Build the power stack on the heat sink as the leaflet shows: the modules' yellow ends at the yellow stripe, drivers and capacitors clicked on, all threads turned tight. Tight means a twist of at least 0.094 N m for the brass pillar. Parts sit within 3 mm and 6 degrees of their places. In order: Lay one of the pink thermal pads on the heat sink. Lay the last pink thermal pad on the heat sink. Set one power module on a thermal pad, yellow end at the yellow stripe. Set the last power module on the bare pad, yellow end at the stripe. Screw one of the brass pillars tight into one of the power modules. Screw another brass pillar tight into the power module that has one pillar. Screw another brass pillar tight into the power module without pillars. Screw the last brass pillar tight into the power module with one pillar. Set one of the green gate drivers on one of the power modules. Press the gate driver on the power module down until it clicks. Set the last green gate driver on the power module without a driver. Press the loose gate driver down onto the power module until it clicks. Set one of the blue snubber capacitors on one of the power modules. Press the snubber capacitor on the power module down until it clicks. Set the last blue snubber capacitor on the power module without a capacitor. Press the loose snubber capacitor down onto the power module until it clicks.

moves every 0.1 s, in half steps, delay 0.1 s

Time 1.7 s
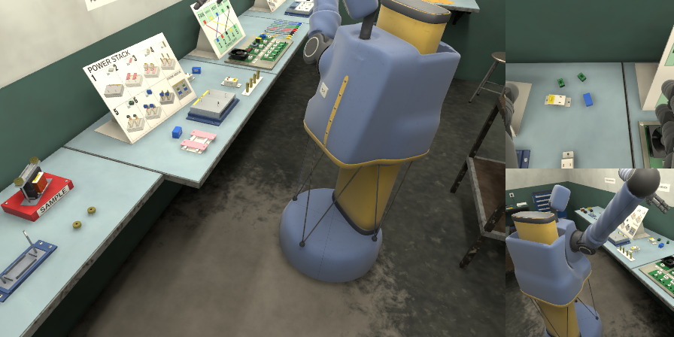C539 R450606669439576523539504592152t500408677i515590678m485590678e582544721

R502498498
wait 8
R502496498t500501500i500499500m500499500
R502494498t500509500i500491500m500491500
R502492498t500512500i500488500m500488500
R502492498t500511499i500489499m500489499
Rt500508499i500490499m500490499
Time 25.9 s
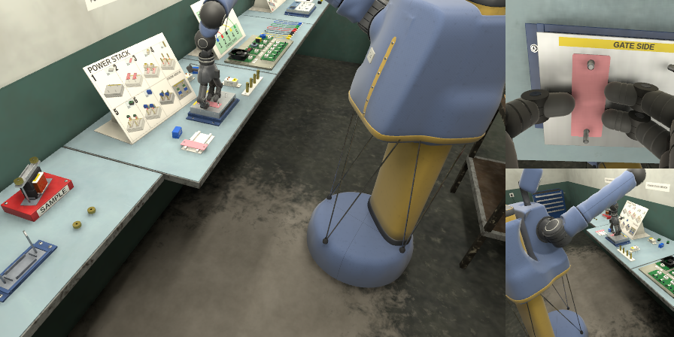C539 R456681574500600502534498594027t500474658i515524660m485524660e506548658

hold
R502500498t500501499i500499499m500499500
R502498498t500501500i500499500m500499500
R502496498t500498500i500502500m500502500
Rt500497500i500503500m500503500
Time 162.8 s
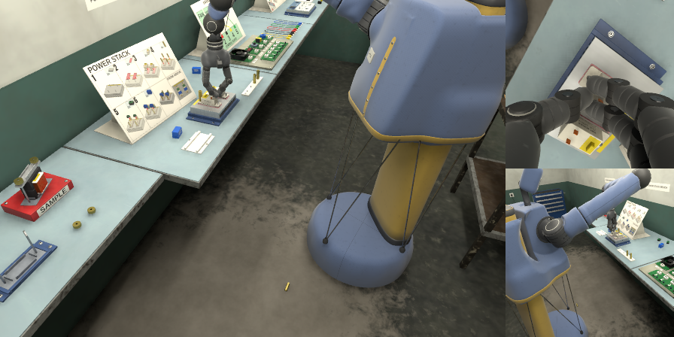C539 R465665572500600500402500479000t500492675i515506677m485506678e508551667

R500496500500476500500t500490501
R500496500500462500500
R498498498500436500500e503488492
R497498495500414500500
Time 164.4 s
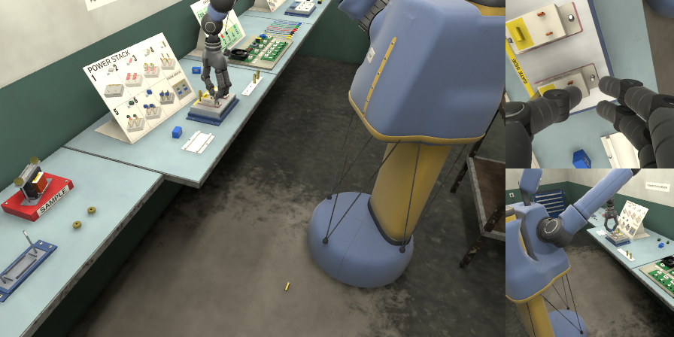C539 R463665569500600500580500440017t500480677i515519678m485519679e514533656

R509496495500396500500e511474480
R509498497500396502500e512474478
R509498497500394500500e514474478
R508496499498394500500e516474478
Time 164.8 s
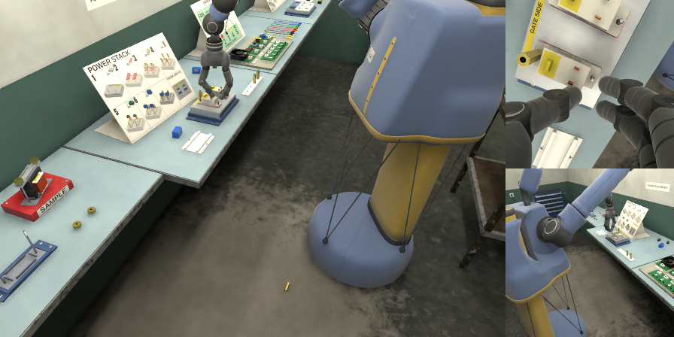C539 R465665568500600500599500512017t500480677i515519678m485519679e517526651

R508498501498396500500e516474478
R508496503500394502500e516472478
R508496503500394502500e514474476
R506496503500394500500e516474474
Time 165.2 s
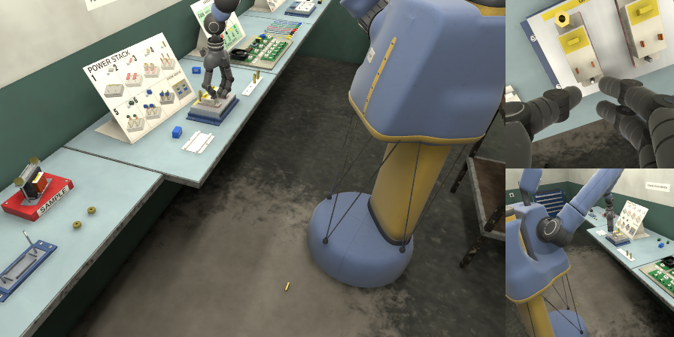C539 R466665568500600500564500577017t500480677i515519678m485519679e521520646

R505498505500396500500
R503498505498396500500e517476472
R503496505498398500500
R503496505500400500500
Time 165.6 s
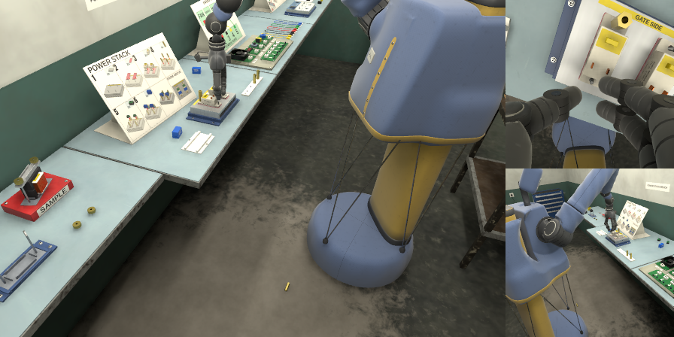C539 R466665570500600500492500600017t500480677i515519678m485519679e525513641

R501498504500402500500e501498492
R499500504500418500500e487516518
R499500504500436500500e478530535
R500498502500462500500
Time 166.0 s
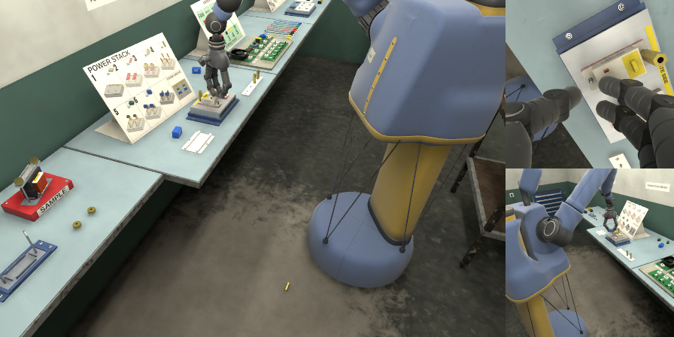C539 R466665570500600500436500577017t500480677i515519678m485519679e526511639

hold
hold
R505496497500500500500
hold
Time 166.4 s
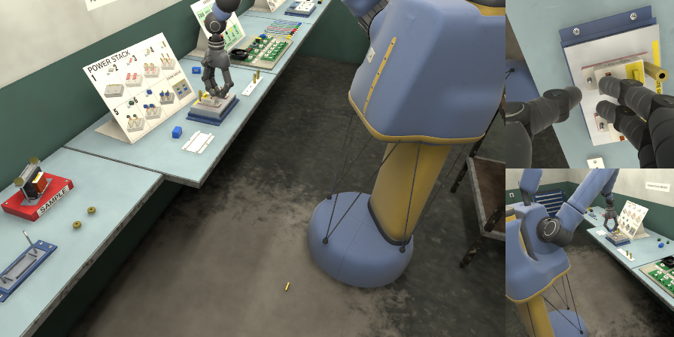C539 R466665571500600500420500560017t500480677i515519678m485519679e525513642

Rt500503500i500497500m500496500e493510507
R500498498500504500500t500505500i500494500m500494500e488516512
R502498498500506500500t500505500m500494500e485520516
R503498496500508500500t500505500i500494500m500493500e485522518
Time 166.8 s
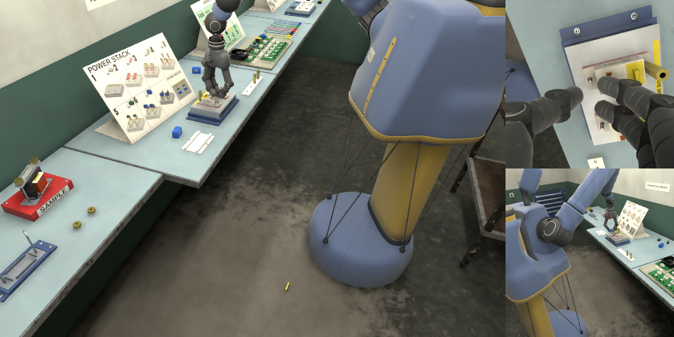C539 R466665571500600500421500561012t500482677i515516678m485516679e524515643

R502500498502508500500t500505500i500494500m500493500e483524520
R503500496500508500500t500505500i500494500e483526520
R502498498500510500500t500503500i500498500m500498499e485524520
R502498498500514500500t500506498i500495498m500494498e488520514
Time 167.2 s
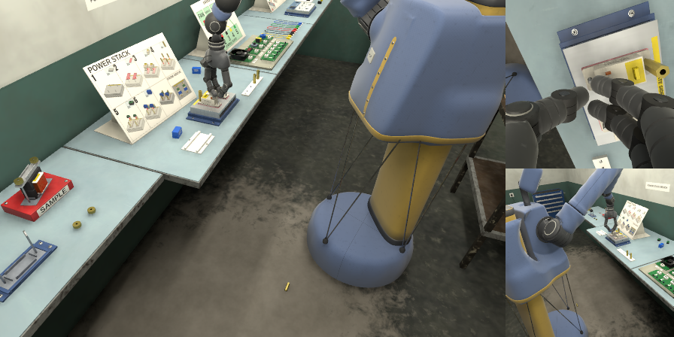C539 R466666571501600500424501565000t500488677i515509679m485508679e522518647

R503500496502516502500t500515493i500488495m500488495
R503500496502520502500t500523487i500481491m500481491
R503498496500526500500t500518490i500485493m500485493
R503496496500552500500t500510495i500492497m500492496
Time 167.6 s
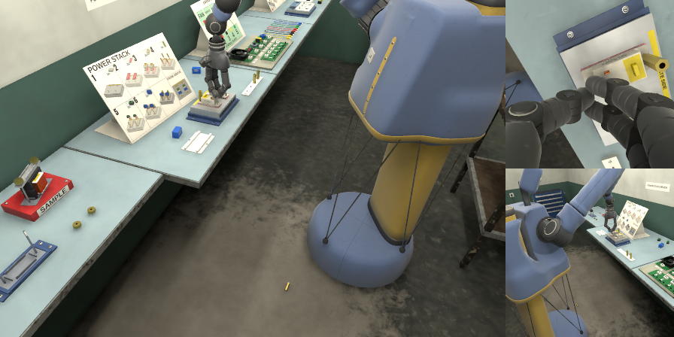C539 R466666571500600500431500572000t500494675i515505677m485504677e520521649

R503496494500582500500t500505498i500497499m500496498
R503498492500598500500t500500499i500501500m500500499
R501500492502602500500t500498500i500502500m500502500e479534515
R501498492502606500500e482532511
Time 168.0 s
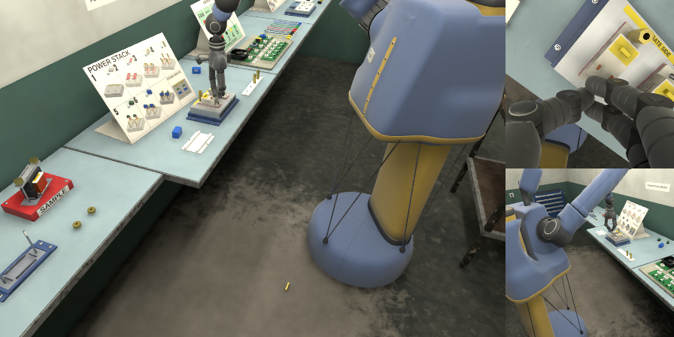C539 R467666570500600500477500597000t500493675i515505677m485504677e518526653

R500496490502606500500e482532513
R499496494500604500500e481534515
R499498496500604500500
R497498495500604500500
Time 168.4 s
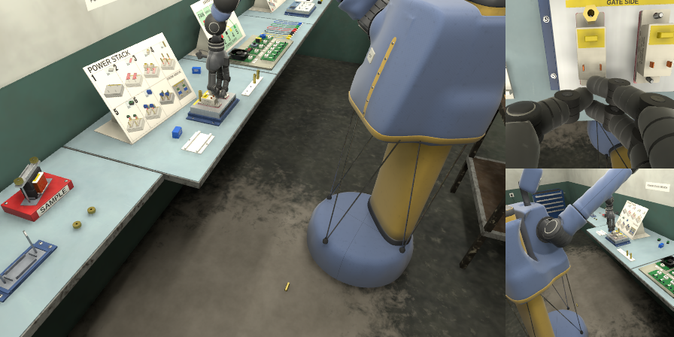C539 R466666569500600500551500586000t500492675i515506677m485506677e515532656

R497500495502604500500i500499500m500499500e482534509
R495498495502604500500t500501500
R497498495502604500500e484532510
R496498499500604500500m500499500
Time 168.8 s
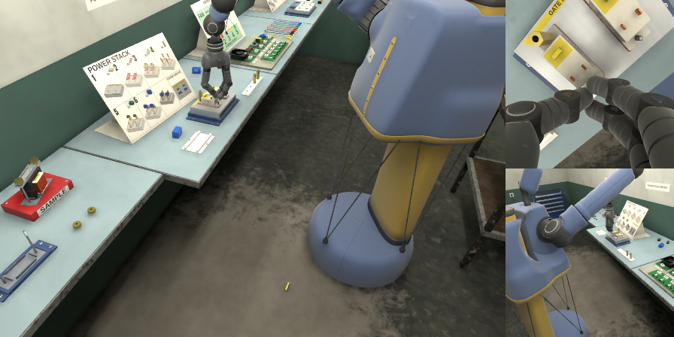C539 R465666568500600500596500528000t500492675i515505677m485505677e511538659

R496498501500604500500t500501500e488532514
R497498504500606500500
R498496502502604500500e488528510
R497498504502606500500
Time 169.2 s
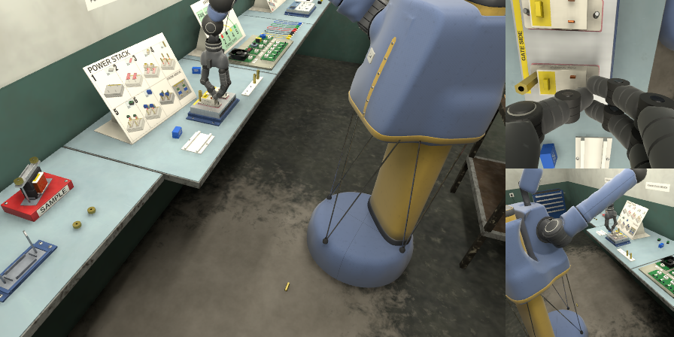C539 R464666569500600499589500455000t500492675i515506677m485505678e509544662

R498498502500604500500e490528513
R501498504500602500500
R501496504500600500500
R503498505500600500500e492528513
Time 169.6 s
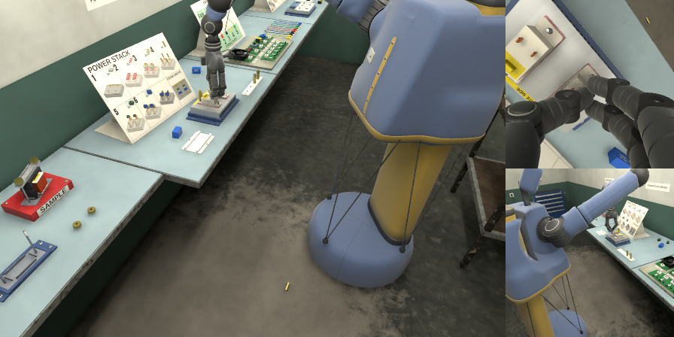C539 R463666570500600500535500406000t500492675i515506677m485505678e507550665

R503498505500600500500
R505498505502600500500m500497499
R505500507502600498500e493528509
R507502507502602498500
